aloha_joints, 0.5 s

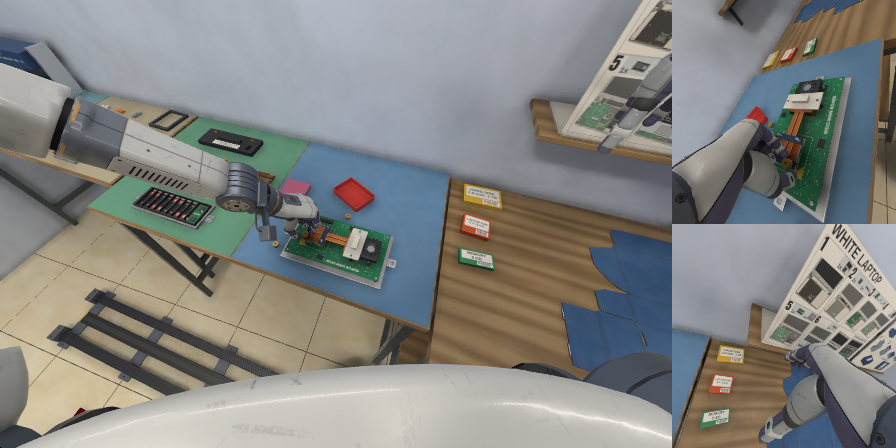R joints 133 83 -98 121 -107 114 -102, 410 -450 367, 0 0 -100, 62 -79 0, 96, tips 15 -12 123, 21 106 124, 4 106 125, -13 107 122, -28 104 102. L joints 114 23 -144 111 77 -7 26, 474 41 60, 0 1 -100, -37 93 1, 11, tips 15 -29 124, 15 -65 126, 7 -44 74, -10 -41 66, -21 -39 60. Torso joints 692. Base. Head -5 54. Camera 123 -7 574, 59 -5 -81, -9 -100 0
[1.994, 0.398, -2.511, 1.940, 1.348, -0.116, 0.462, 0.11, 0.015, -0.029, 0.124, 0.015, -0.065, 0.126, 0.007, -0.044, 0.074, -0.010, -0.041, 0.066, -0.021, -0.039, 0.060, 2.327, 1.447, -1.714, 2.118, -1.861, 1.988, -1.786, 1.00, 0.015, -0.012, 0.123, 0.021, 0.106, 0.124, 0.004, 0.106, 0.125, -0.013, 0.107, 0.122, -0.028, 0.104, 0.102, 0.692, 0.000, 0.000, 0.000, -0.089, 0.941]

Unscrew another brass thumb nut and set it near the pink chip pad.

[1.845, 0.532, -2.300, 1.887, 1.807, -0.311, -0.237, 0.11, 0.015, -0.029, 0.124, 0.014, -0.065, 0.126, 0.006, -0.044, 0.074, -0.010, -0.041, 0.065, -0.021, -0.039, 0.060, 2.326, 1.451, -1.715, 2.119, -1.863, 1.986, -1.788, 1.00, 0.015, -0.012, 0.123, 0.021, 0.106, 0.124, 0.004, 0.106, 0.125, -0.013, 0.107, 0.122, -0.028, 0.104, 0.102, 0.692, 0.000, 0.000, 0.000, -0.089, 0.941]
